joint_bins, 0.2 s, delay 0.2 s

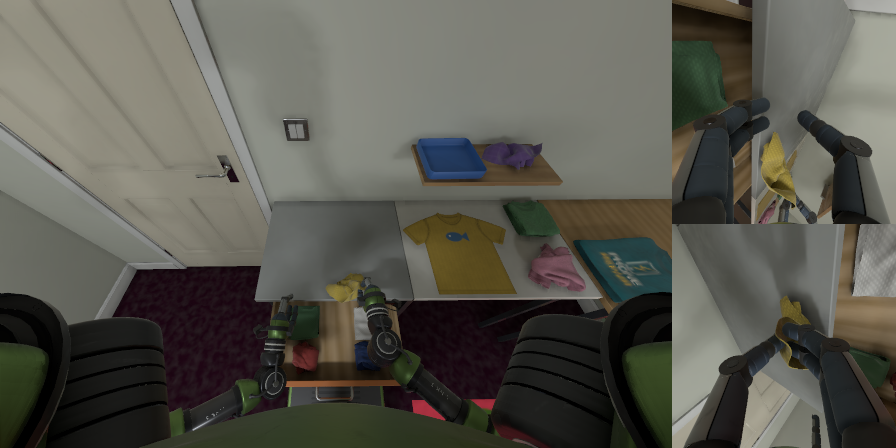R joints -49 -38 124 -80 -46 -87, 367 -96 910, 64 12 -76, -77 6 -64, 0, tips 0 -6 147, 12 7 148, -12 7 148. L joints -61 -45 106 -112 -66 -47, 326 157 859, 82 -13 -55, 56 8 82, 30, tips 0 24 146, 12 -24 147, -12 -23 147. Torso joints 670. Base. Head 0 55. Camera 102 0 1666, 57 0 -82, 0 -100 0

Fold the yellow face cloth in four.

146 148 134 182 112 71 0 128 128 128 128 128 128 128 128 128 128 128 128 128 128 128 62 128 128 128 128 128 128 128 128 128 128 128 128 128 128 128
